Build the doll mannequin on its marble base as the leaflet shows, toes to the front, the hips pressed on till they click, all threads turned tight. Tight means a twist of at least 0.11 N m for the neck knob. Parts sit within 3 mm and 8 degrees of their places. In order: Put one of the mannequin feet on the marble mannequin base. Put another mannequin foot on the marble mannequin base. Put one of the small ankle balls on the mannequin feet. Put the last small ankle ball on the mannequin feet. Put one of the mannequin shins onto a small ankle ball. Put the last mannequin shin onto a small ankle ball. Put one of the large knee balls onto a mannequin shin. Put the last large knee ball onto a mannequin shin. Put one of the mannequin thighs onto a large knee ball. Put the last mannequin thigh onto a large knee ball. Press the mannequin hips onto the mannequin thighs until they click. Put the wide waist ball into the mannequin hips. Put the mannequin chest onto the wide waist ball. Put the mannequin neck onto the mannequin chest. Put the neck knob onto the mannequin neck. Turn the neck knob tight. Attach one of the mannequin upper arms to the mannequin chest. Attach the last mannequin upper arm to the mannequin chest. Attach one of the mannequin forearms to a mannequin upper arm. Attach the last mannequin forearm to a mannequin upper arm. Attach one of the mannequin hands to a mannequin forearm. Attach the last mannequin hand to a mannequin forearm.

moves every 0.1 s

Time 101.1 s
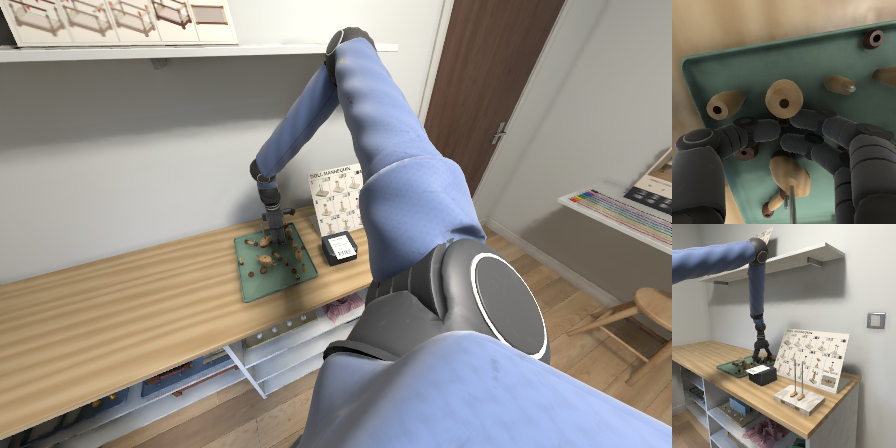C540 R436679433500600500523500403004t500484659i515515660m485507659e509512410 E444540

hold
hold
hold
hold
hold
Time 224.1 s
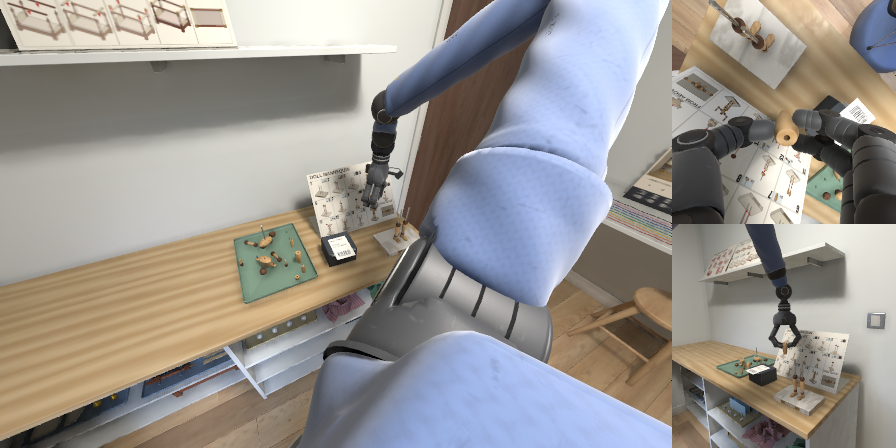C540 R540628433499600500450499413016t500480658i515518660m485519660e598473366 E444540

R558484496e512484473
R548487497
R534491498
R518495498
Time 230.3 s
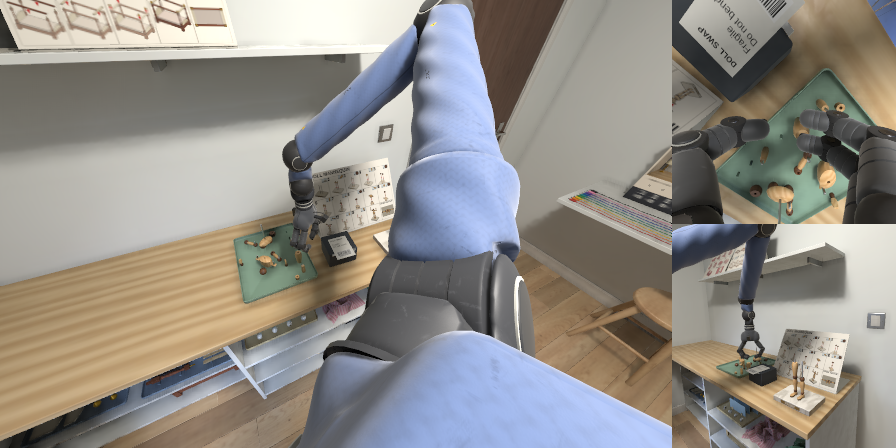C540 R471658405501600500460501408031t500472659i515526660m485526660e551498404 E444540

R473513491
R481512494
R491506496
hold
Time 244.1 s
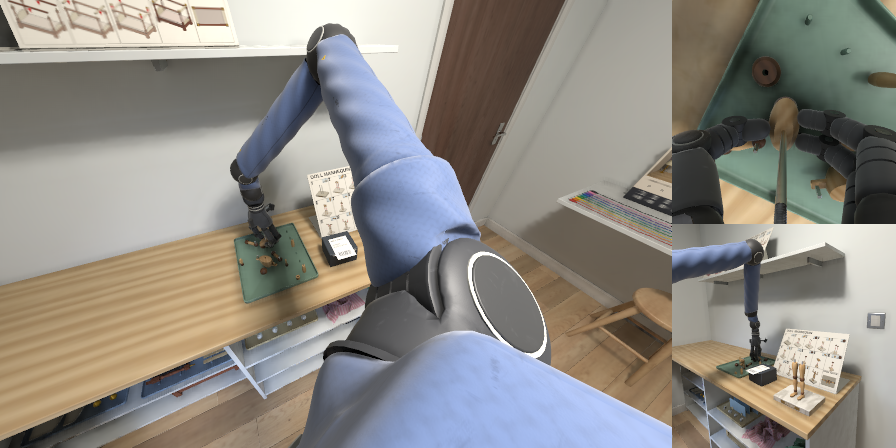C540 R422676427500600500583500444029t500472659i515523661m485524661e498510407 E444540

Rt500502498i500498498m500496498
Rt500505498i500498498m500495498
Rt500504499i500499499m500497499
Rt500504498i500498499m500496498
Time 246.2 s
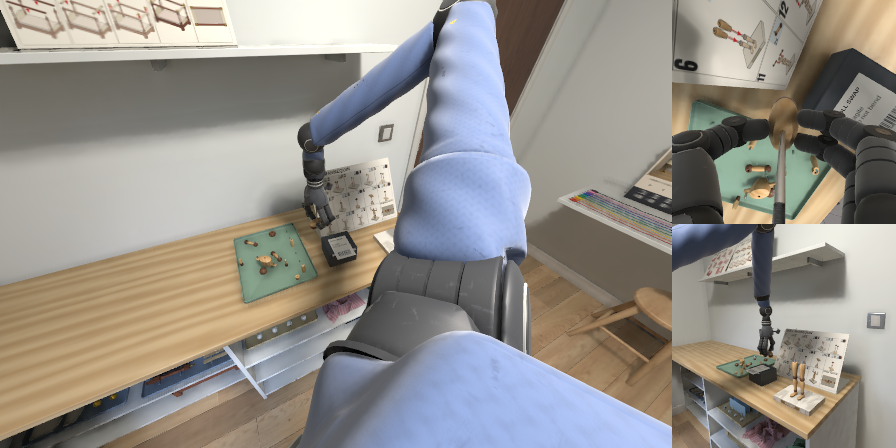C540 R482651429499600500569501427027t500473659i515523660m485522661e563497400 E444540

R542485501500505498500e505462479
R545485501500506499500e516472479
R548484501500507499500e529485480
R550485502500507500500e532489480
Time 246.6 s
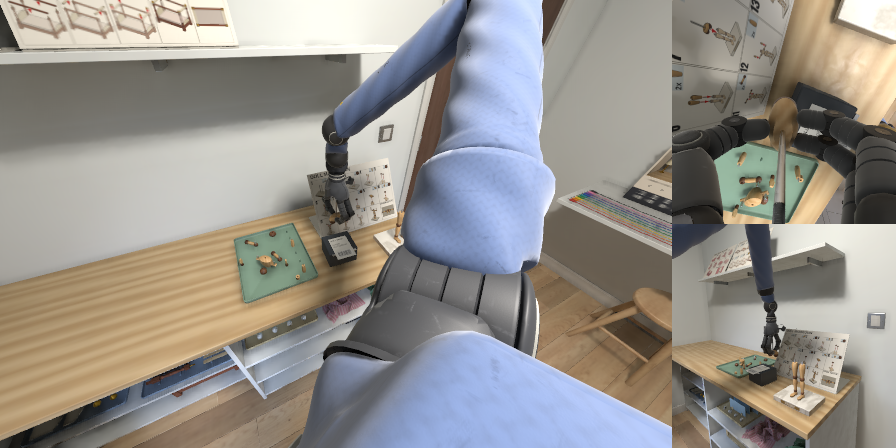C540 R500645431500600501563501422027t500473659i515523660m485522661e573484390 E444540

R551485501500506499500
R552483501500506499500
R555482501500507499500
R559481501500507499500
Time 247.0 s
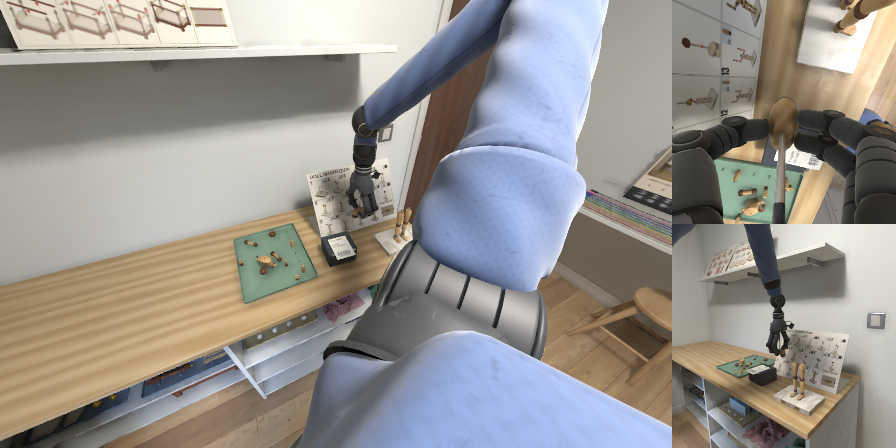C540 R526638432499600501553501415027t500473659i515523660m485522661e586477378 E444540

R562480501500507499500
R561481501500507499500e518483472
R560481502500506499500e514484474
R557482502500504499500e513487477
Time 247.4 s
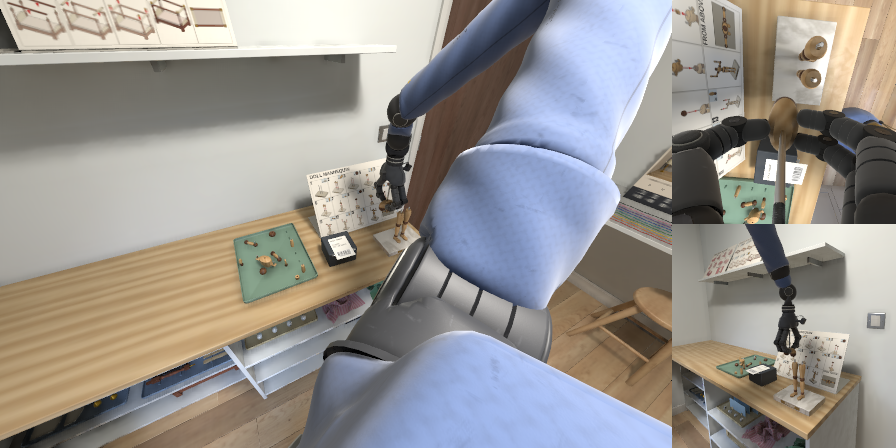C540 R553630434500600501545501411027t500473659i515523660m485522661e595468363 E444540

R545485501500503499500e509492484
R530490500e505496491
R516494500500501499500
hold
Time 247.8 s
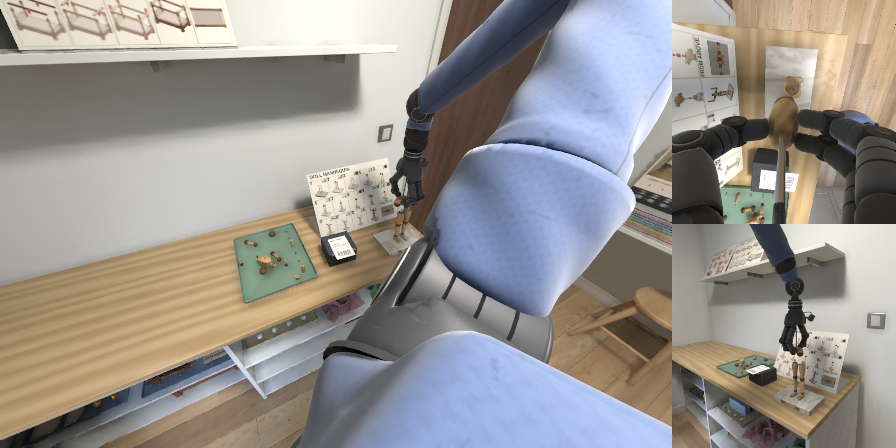C540 R564627434500600501543501410027t500473659i515523660m485522661e598464357 E444540

hold
hold
hold
hold
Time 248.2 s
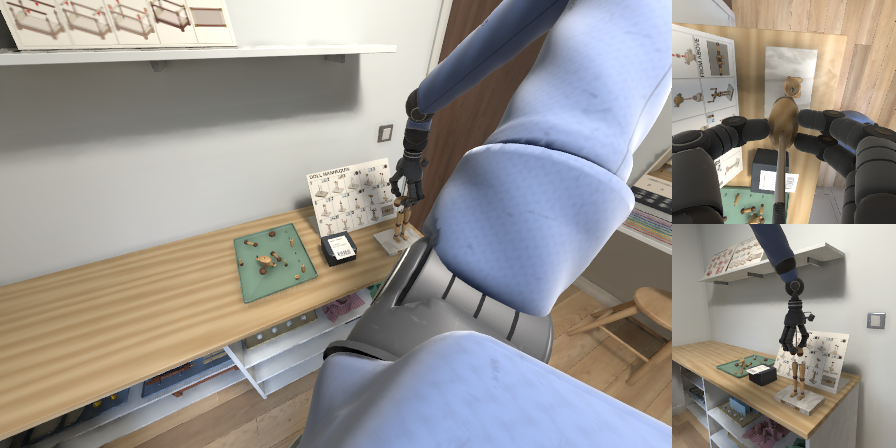C540 R564627434500600501543500410027t500473659i515523660m485522661e598464357 E444540

R505500497
R510501497501499499500
R512502497501498499500
R512502497501498500500
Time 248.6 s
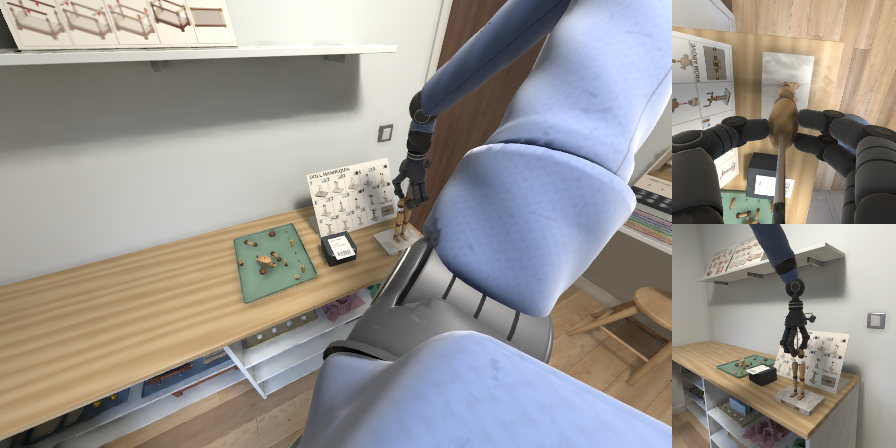C540 R568628433501600501544501410027t500473659i515523660m485522661e599464356 E444540

R507502498
R503503498
R501504499
R500503499
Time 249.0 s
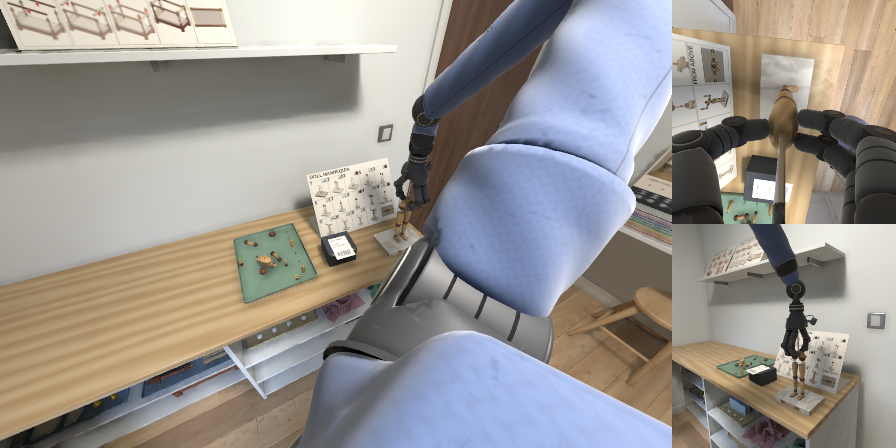C540 R569630434501600502545501411027t500473659i515523660m485522661e600465356 E444540

R499502498
R500501498
R500501498
hold
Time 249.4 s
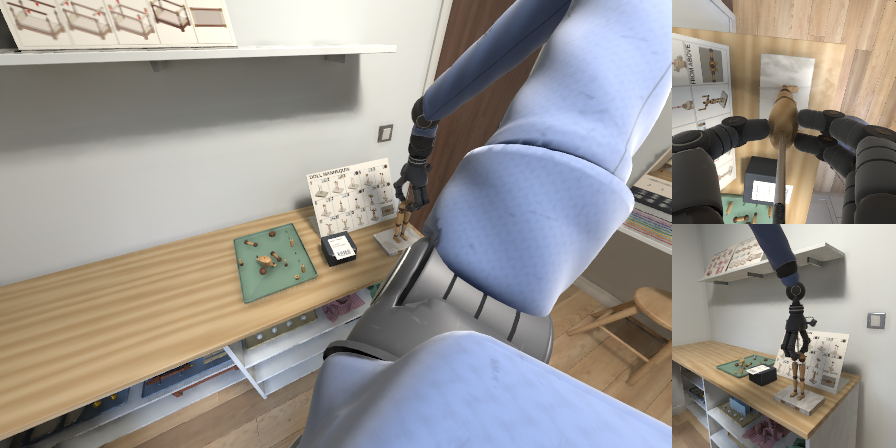C540 R569632433501600502545501411027t500473659i515523660m485522661e600466357 E444540

R500500499
hold
hold
hold
R500500498t500511495i500492497m500489495
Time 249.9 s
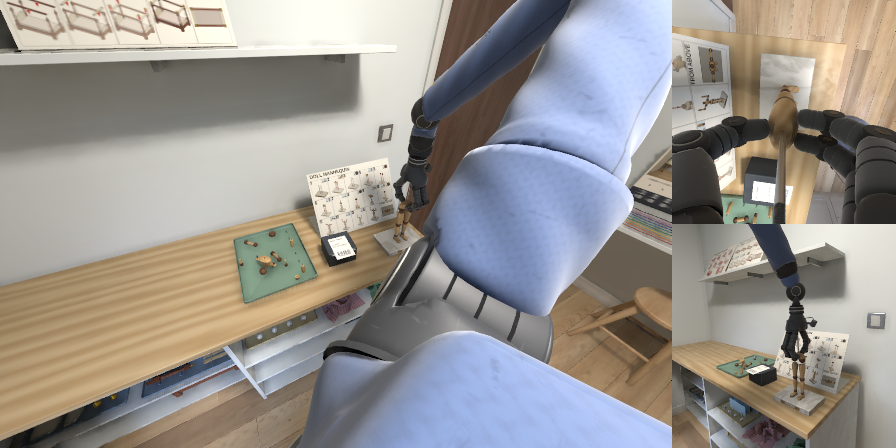C540 R569632434501600502545501411027t500473659i515523660m485522661e600466358 E444540

R500502498500499499500t500512494i500491496m500488494
R500504499t500513494i500490496m500487494
R500505499
R500505498
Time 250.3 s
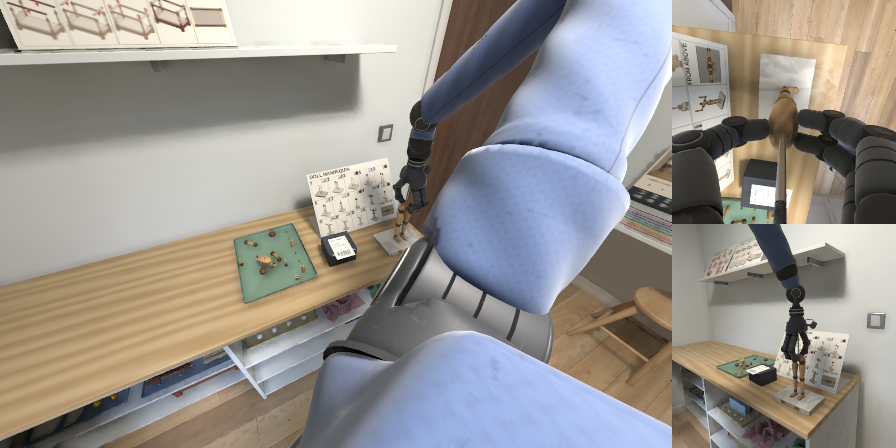C540 R569634434502600502546501411027t500473659i515523661m485522661e599467359 E444540

R500505498
R500508498
R500509498
R500510498i500489495m500488495
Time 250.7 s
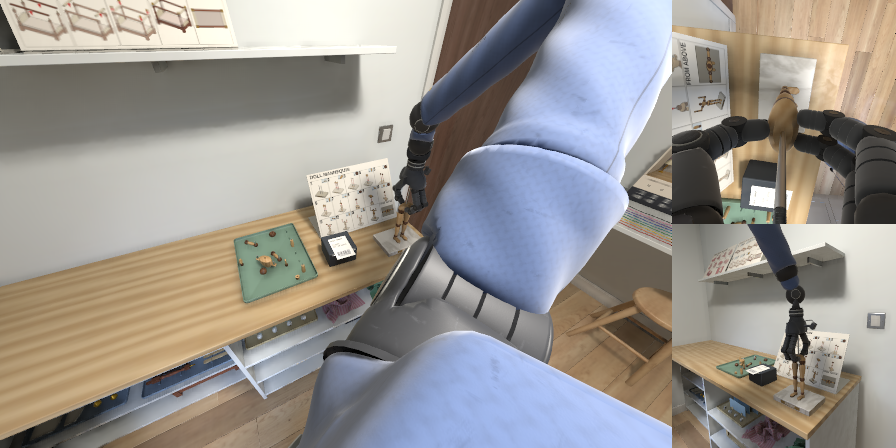C540 R569635434502600502546501411026t500473658i515522660m485522660e600468361 E444540

R500510498
hold
R500509499
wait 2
R500503498
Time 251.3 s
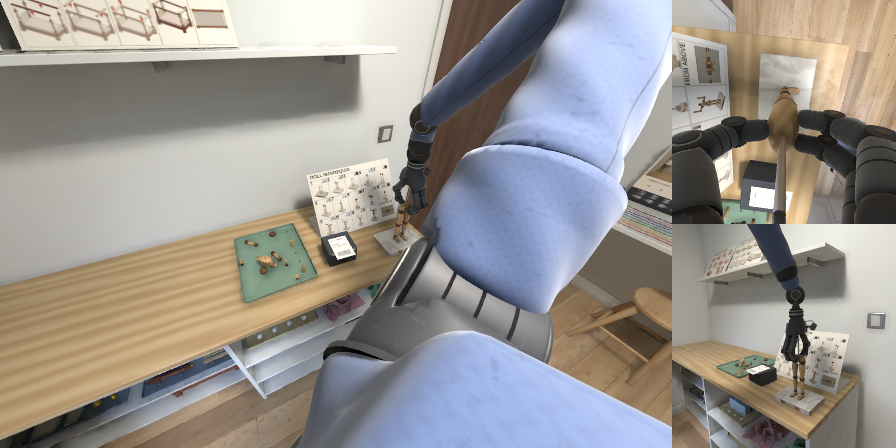C540 R569635435502600502546501411026t500473657i515523659m485522659e600469361 E444540

R500499498
R500497498
R500495498t500510496i500492497m500491497
R500495498t500503499i500497499m500497499
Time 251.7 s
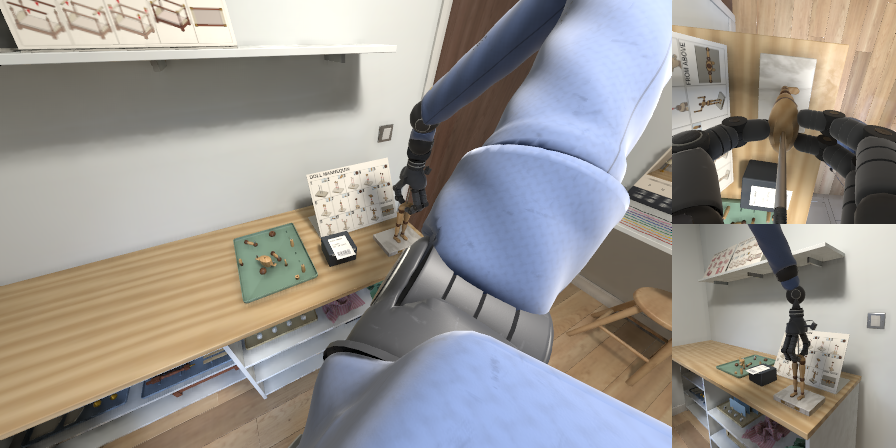C540 R569635434502600502546501411026t500474658i515523660m485522660e600468359 E444540

Rt500499499i500500499m500500499
Rt500497500i500502500m500502499
Rt500497499i500504499m500503499
Rt500496500i500505500m500504499
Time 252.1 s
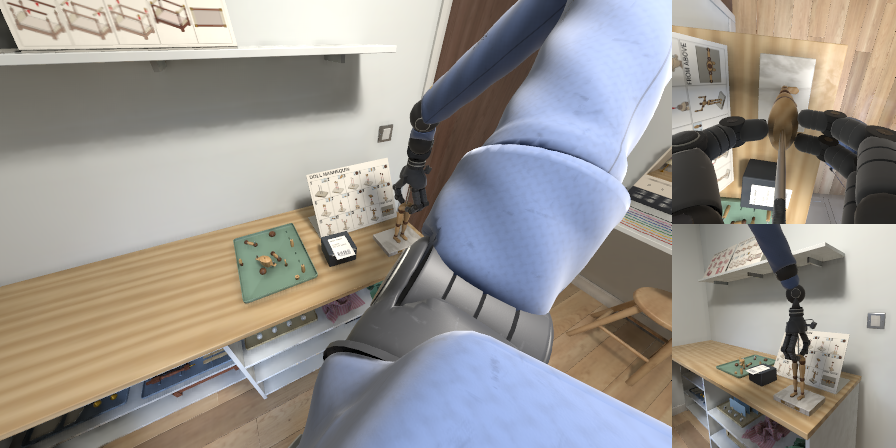C540 R569634434502600502546501411031t500471658i515525660m485524660e600467359 E444540

Ri500505500m500506500
Ri500504500m500505500
Rm500504501
hold
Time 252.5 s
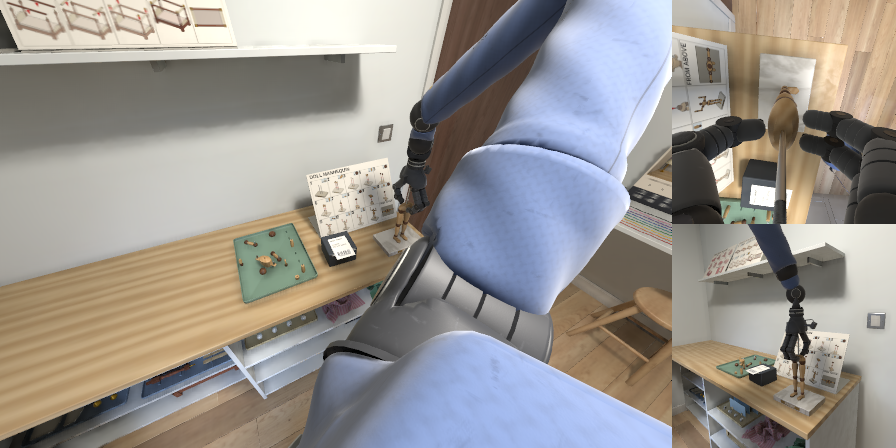C540 R569634433502600502546501411039t500468658i515530660m485530660e600467359 E444540

hold
Rt500500501
Ri500500501
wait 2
R500486498
R500472498
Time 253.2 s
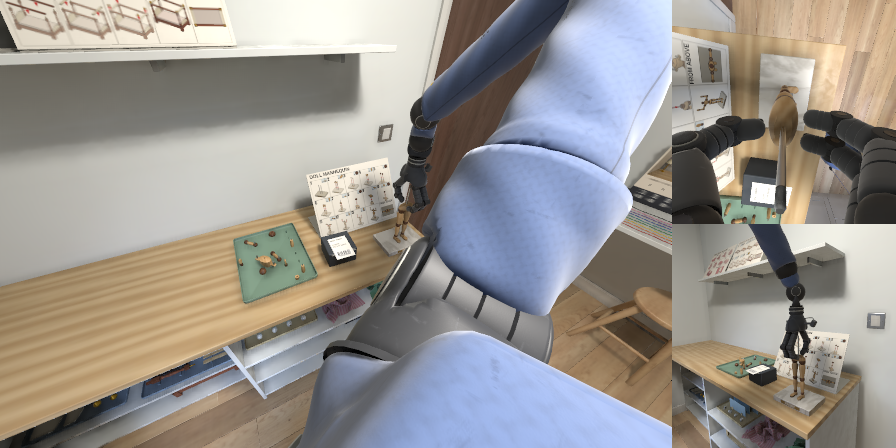C540 R569630433502600502546501411040t500468659i515530660m485530660e599466358 E444540

R500456498
R496445498
R482446500500502500500e512496482
R466457501499504500500e533523497
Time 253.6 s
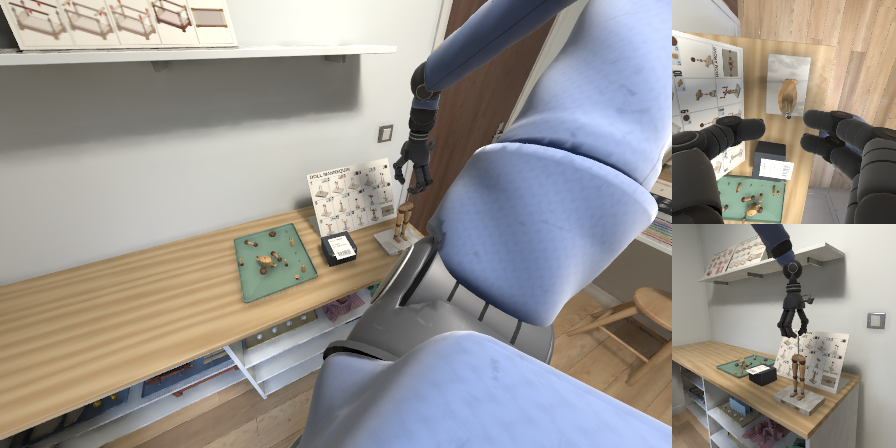C540 R564609434502600503544501410040t500468659i515530660m485530660e601458347 E444540

R452479504499507501500e524534519
R441499505499510501500e500528536
R436512504499512500500e485524544
R436517503499514500500t500501500
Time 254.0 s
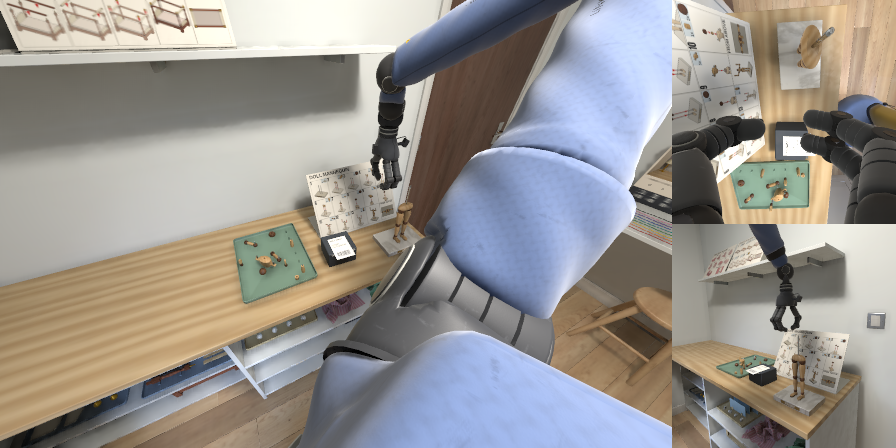C540 R538609435502600501529501404040t500468659i515530660m485530660e603469357 E444540

R438519502500515500500t500504499i500497499m500497499
R441519502500516501500t500503500i500498500m500498500
R445518502500516501500t500504499i500497499m500497499
R448517502500515501500t500499500i500499500m500500501
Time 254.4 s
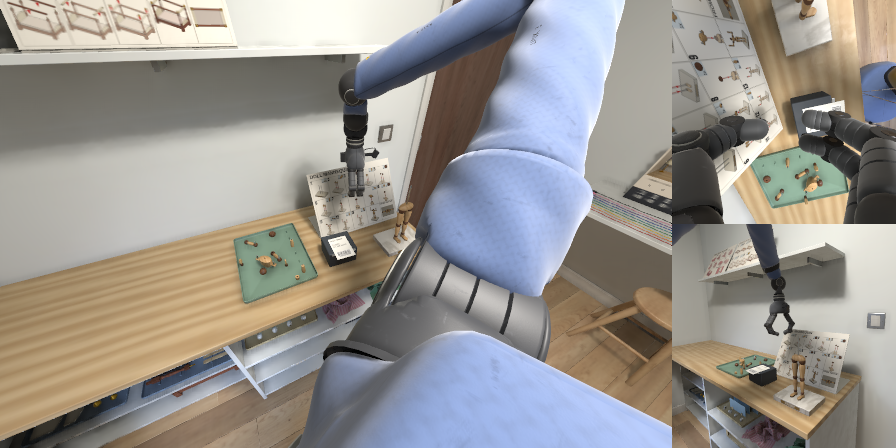C540 R513618437502600500505500400034t500472658i515528660m485528660e593481376 E444540

R452516502501514501500t500499500m500500501e474524533
R457514501501513501500m500500501e480527529
R461512500501512502500e483528526
R463511501500512502500m500500499e478522524
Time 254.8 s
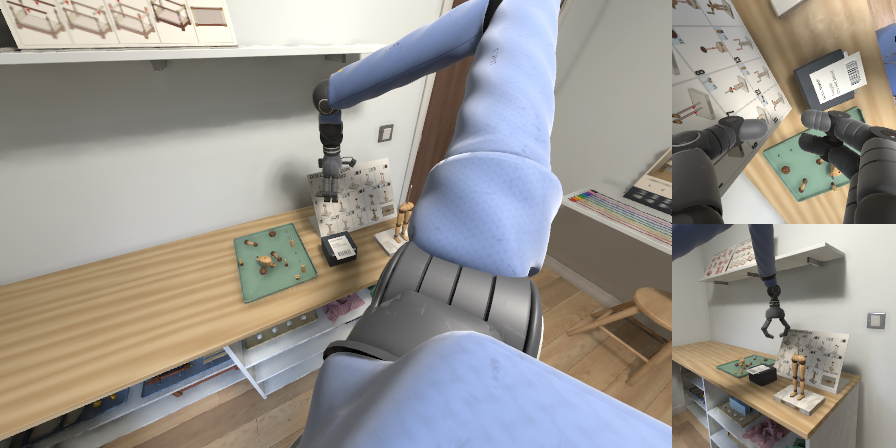C540 R496624438502600500487501401035t500470659i515528660m485528661e583491389 E444540

R463511502500512501500
R463512501501511501500
R462512501501511501500e463502514
R460512501500512501500e450486508
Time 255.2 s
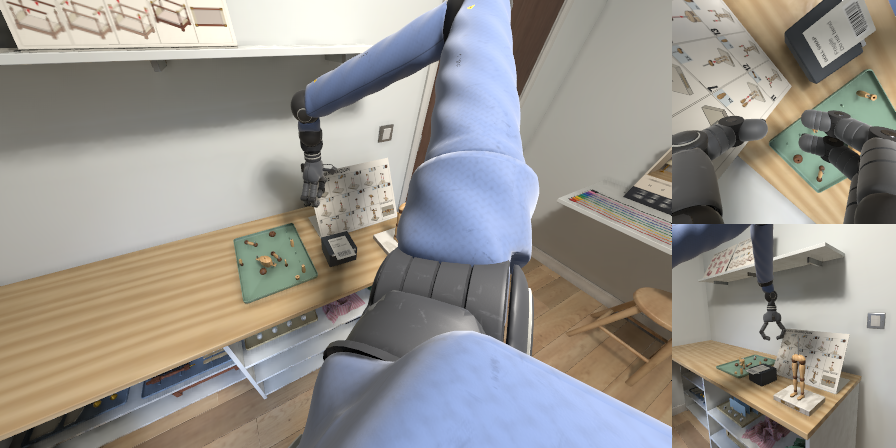C540 R477631439502600500466500406035t500470658i515528660m485528660e567493397 E444540

R458512501500513502500e443482505
R456513501501513502500e449495508
R454514502501513502500
R452516503501513502500
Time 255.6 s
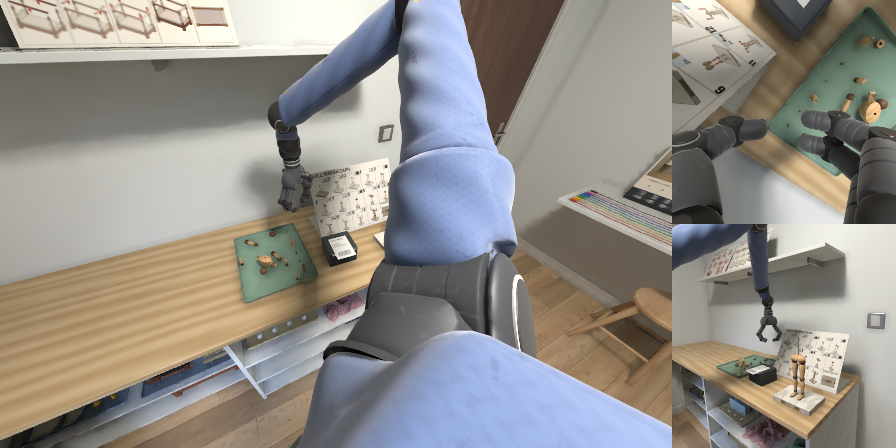C540 R457638441501600500448500415035t500470658i515528660m485528660e543489400 E444540

R451520503501513502500
R450524502501513501500
R452530502500512501500
R455535502501511502500
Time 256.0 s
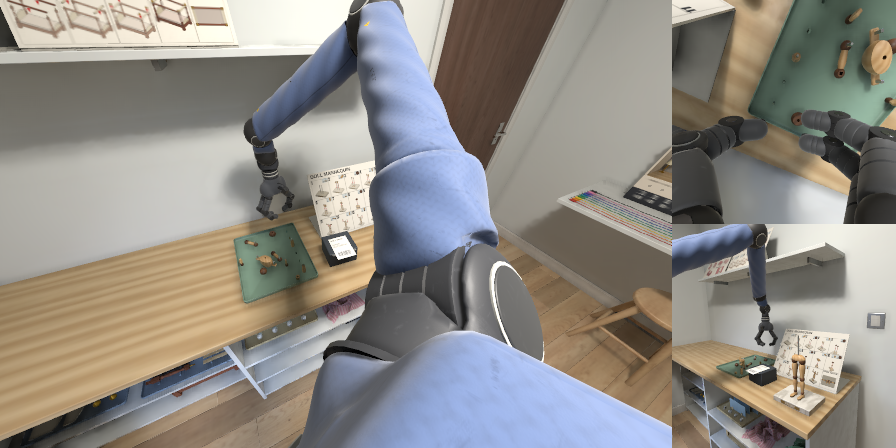C540 R436651442502600499432501427035t500470658i515528660m485528660e520497405 E444540

R463543502501508502500
R473548501501505502500
R485541500
R494529500
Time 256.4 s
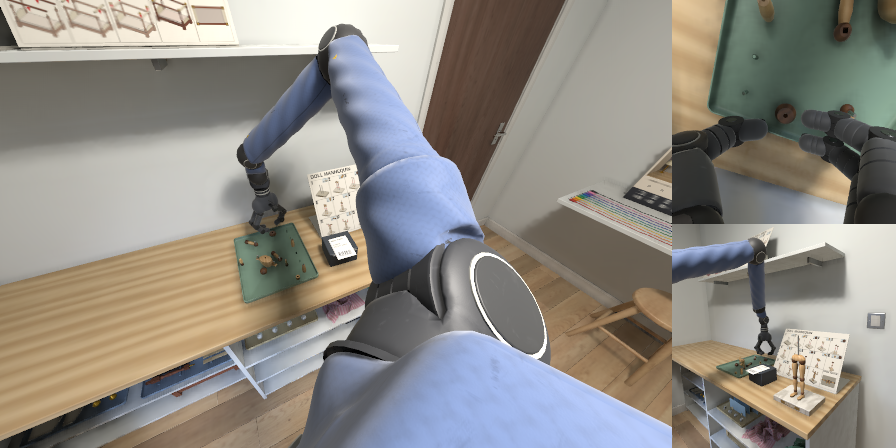C540 R426671442501600499427500432035t500470658i515528660m485528660e505510408 E444540

R499514499501500501500
hold
hold
hold
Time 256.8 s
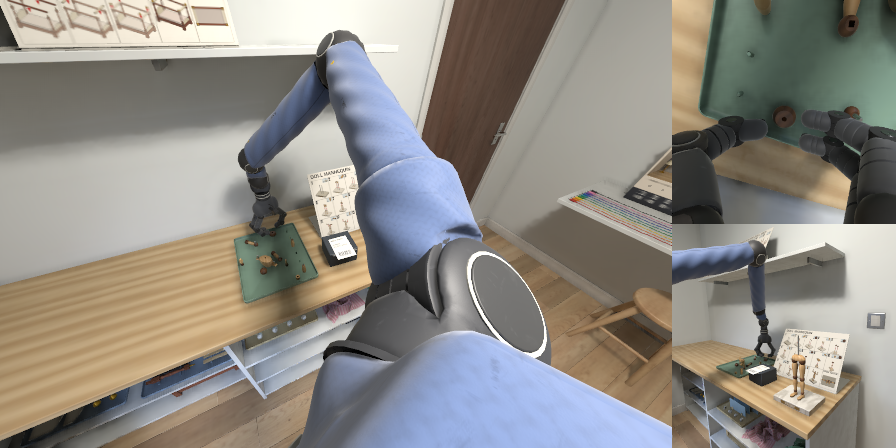C540 R425673442500600500427500432035t500470658i515528660m485528660e503513409 E444540

hold
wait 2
R501498500
hold
hold
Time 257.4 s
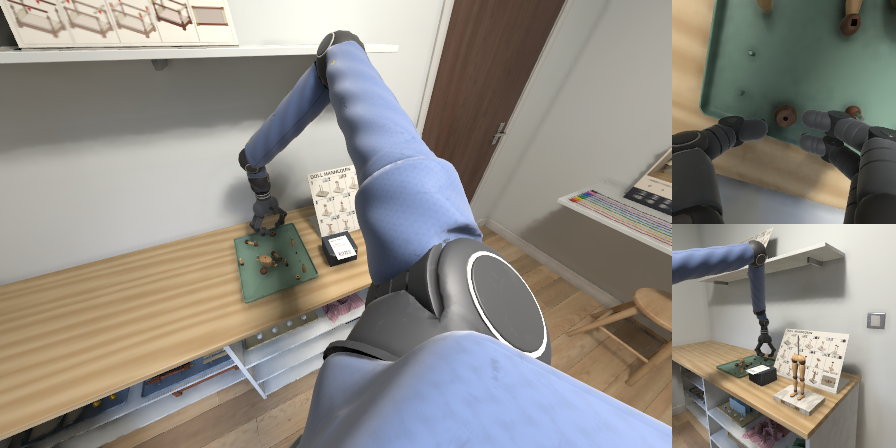C540 R426673443500600500427500432035t500470658i515528660m485528660e503513409 E444540

hold
R500505498
R501512497
R501514497
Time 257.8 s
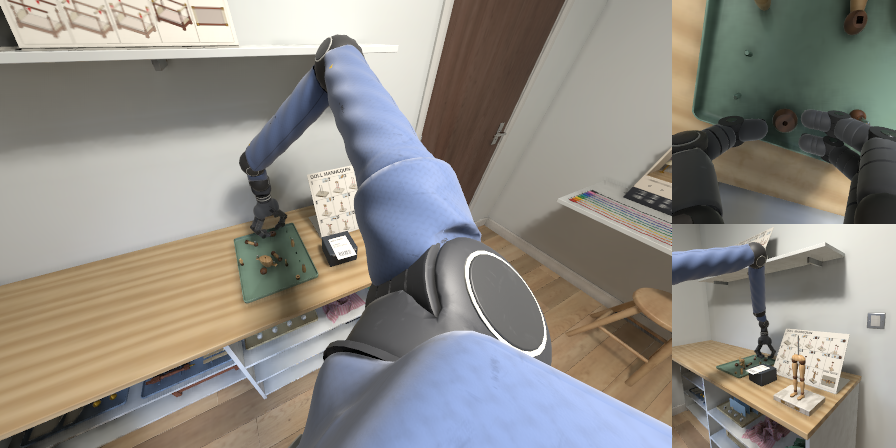C540 R426677442500600500427500432035t500470658i515528660m485528660e502515410 E444540

R501511498
R501505499
hold
R500498498
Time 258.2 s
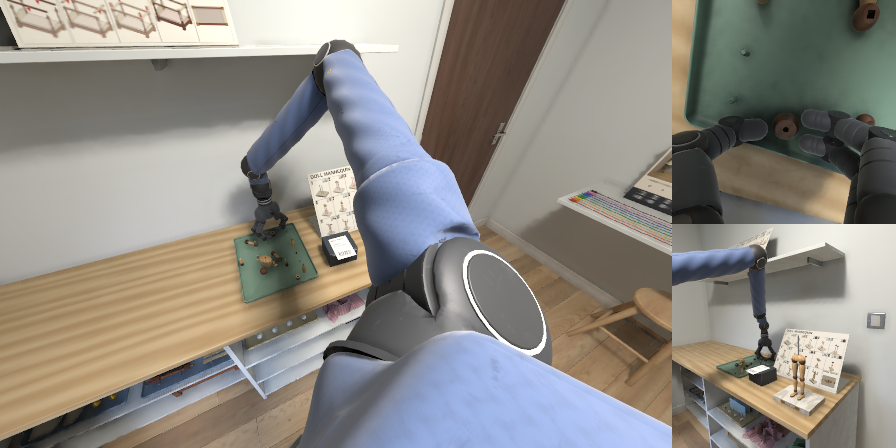C540 R426680442500600500427500432035t500470658i515528660m485528660e501517410 E444540

Rt500504500i500496500m500496500
Rt500511500i500489500m500489500
Rt500502500i500499500m500499500
Rt500501500i500498500m500498500
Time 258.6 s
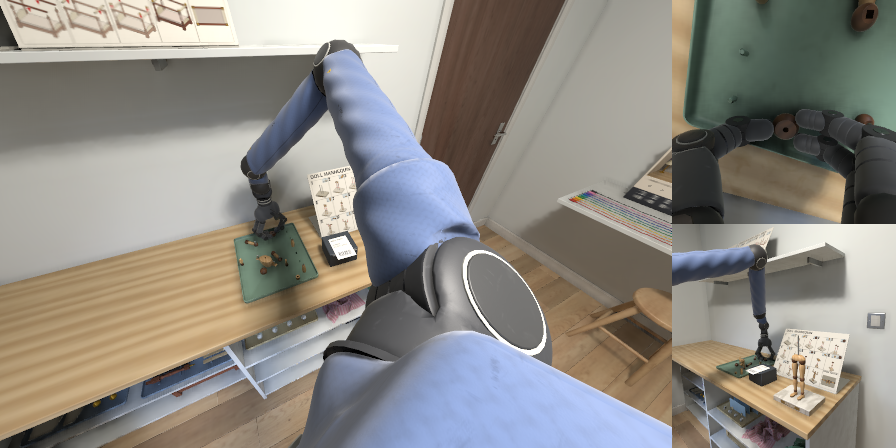C540 R426680442500600500427500432024t500476659i515523660m485523660e501517410 E444540

Rt500497500i500499500m500499500
Rt500500499i500496499m500496499
Rt500502499i500496499m500496499
Rt500505500i500496500m500495500
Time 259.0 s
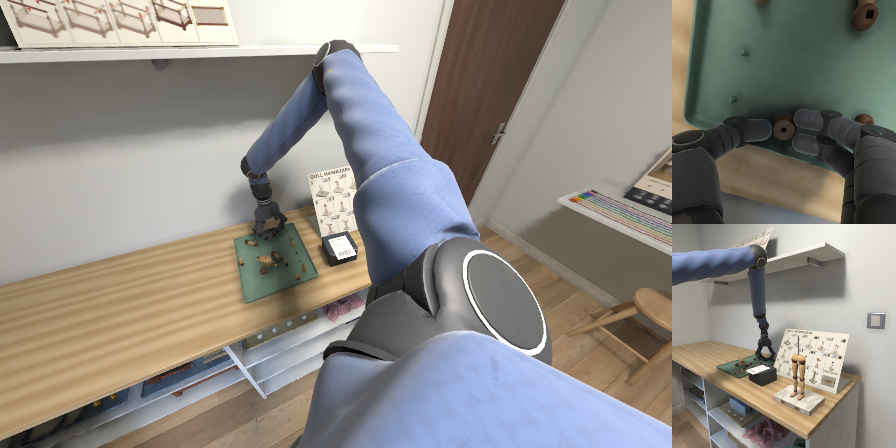C540 R426680442500600500427500432022t500475658i515520660m485520659e501517410 E444540

Rt500500501i500501500m500501500
Rt500502499i500499499m500499499
Rt500503498i500497498m500498498
hold
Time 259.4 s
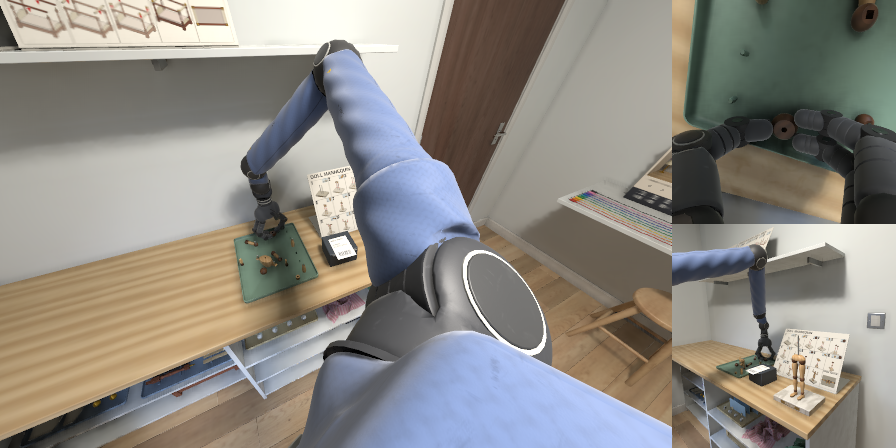C540 R426680442500600500427500432022t500476658i515520660m485521660e501517410 E444540

Rm500497499
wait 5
R500498498
hold
hold
hold
R501486499
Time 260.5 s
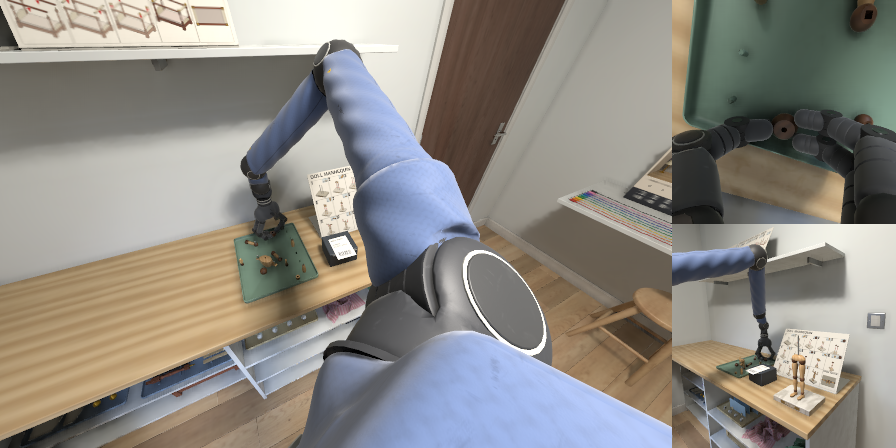C540 R426679442500600500427500432022t500476658i515520660m485521660e501517410 E444540

R504472498
R513458498
R523449497
R534448497
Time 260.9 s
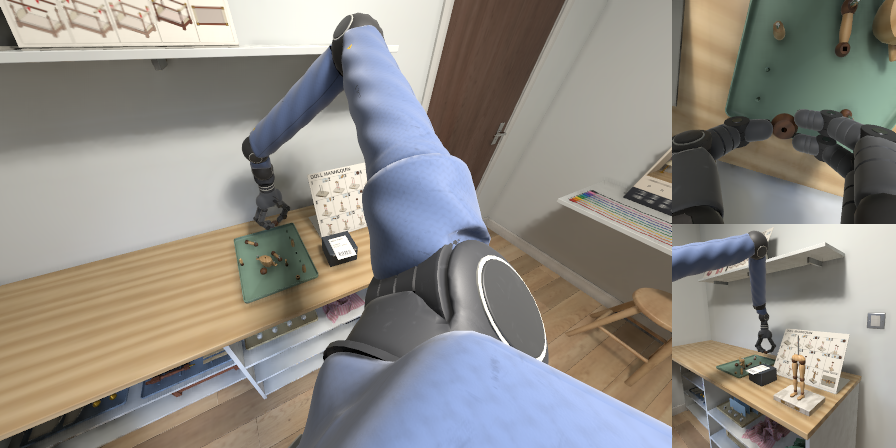C540 R433660441499600501427500432022t500476658i515520660m485521660e512506408 E444540

R544454497
R549462496
R551469496
R550475496
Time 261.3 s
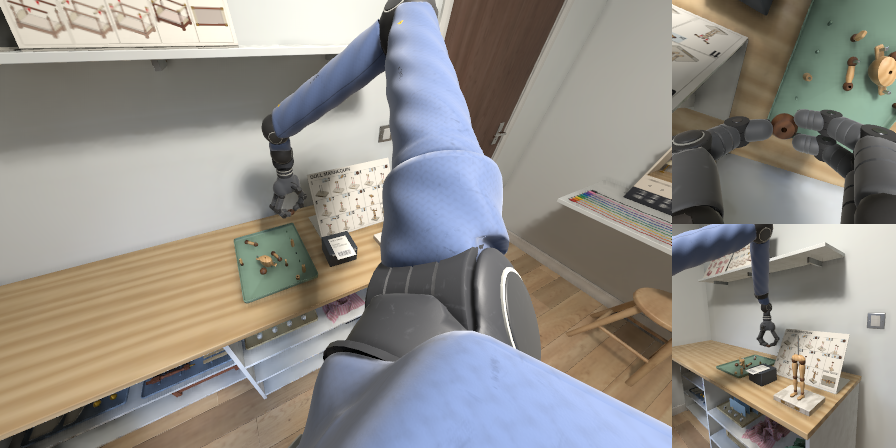C540 R454645440499600501427500432022t500476658i515520660m485521660e537497405 E444540

R549479496
R547481496
R543483496
R539484496e540507493
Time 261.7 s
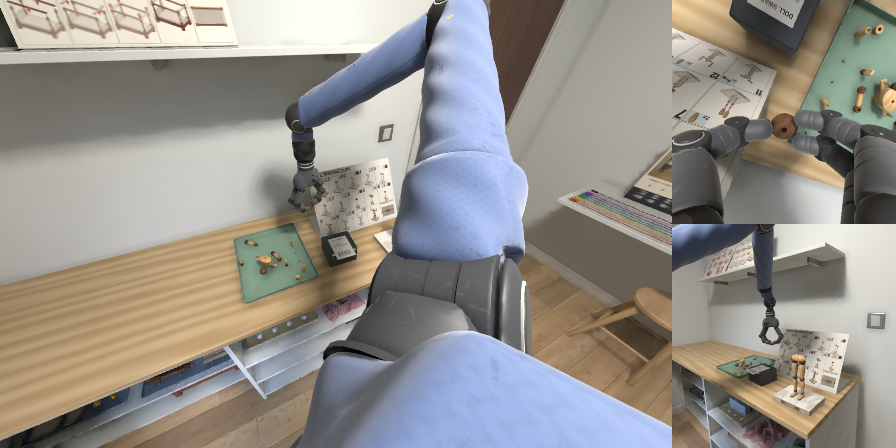C540 R473638439499600500427499432022t500476658i515520660m485521660e560496401 E444540

R538484497e539512494
R538486497e532501490
R537486497e518480483
R536484496e508464477
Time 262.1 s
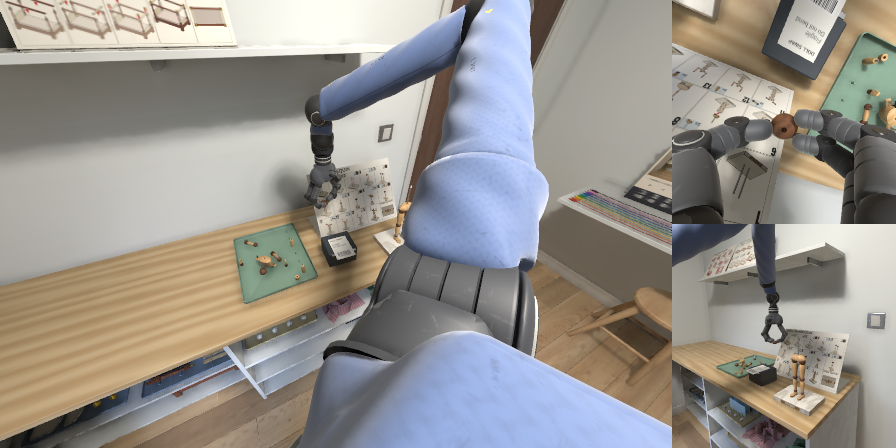C540 R489632438499600500427500432022t500476658i515520660m485521660e575494394 E444540

R540481496e504455472
R546480495e512463471
R550480496e524478473
R552481496e529486473
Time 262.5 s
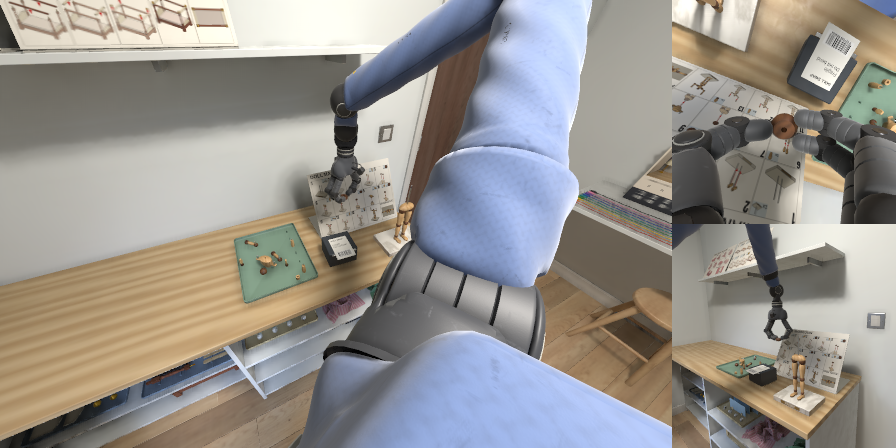C540 R510624437499600501427500432022t500476658i515520660m485521660e583478381 E444540

R553480497e527484471
R555478495
R556476494500501499500
R559475494
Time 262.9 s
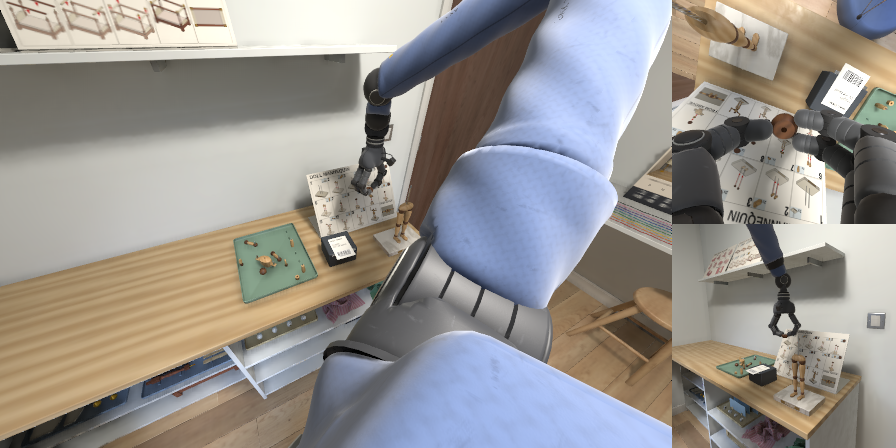C540 R534615436499600501427500432022t500476658i515520660m485521660e596470365 E444540

R560476495
R558477496e513483469
R555478496e510486472
R543482496e516498480
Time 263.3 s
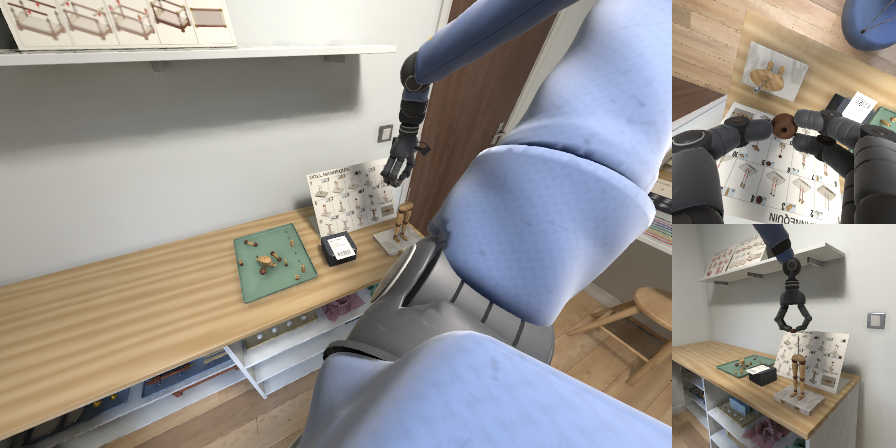C540 R559605435499600501427500432022t500476658i515520660m485521660e604462349 E444540

R530488496e520509490
R515494498e512509499
hold
hold
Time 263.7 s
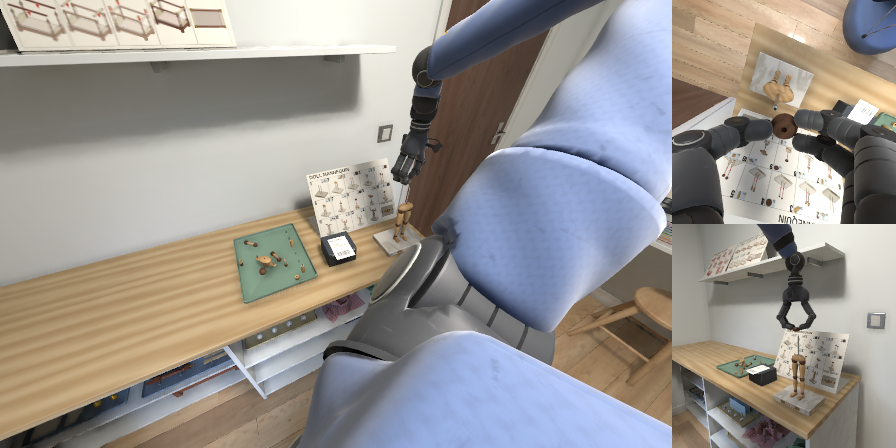C540 R564604434499600500427500432022t500476658i515520660m485521660e610464344 E444540

R498498499
hold
hold
R510501498501500499500
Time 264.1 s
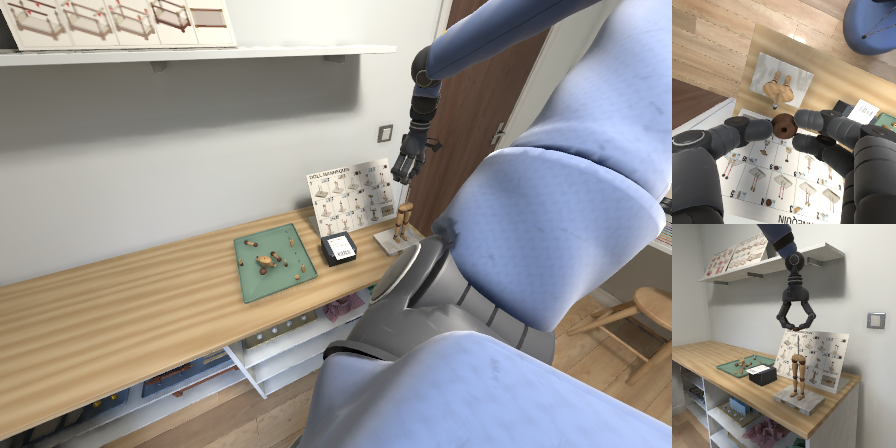C540 R565604434500600501427500432022t500476658i515520660m485521660e610464345 E444540

R518504498501500498500
R513505498501500499500
R504504498
R500503498
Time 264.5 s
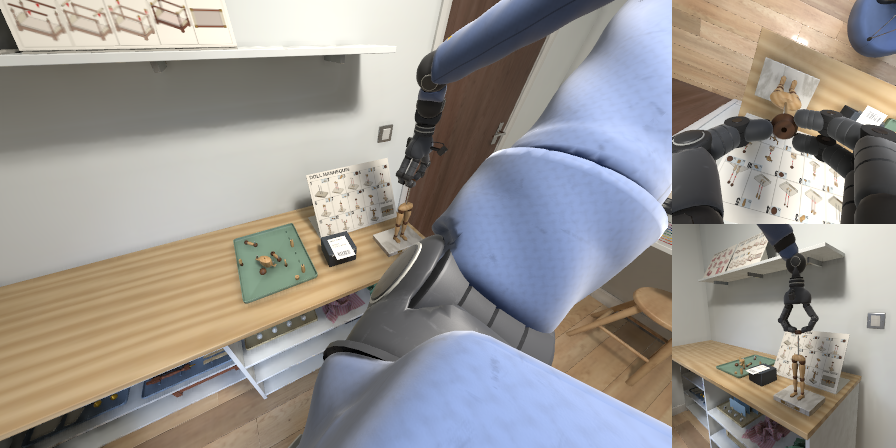C540 R569607434501600502427502432022t500476658i515520660m485521660e611464344 E444540

R499503499
R500503499
R500502498
R500501498
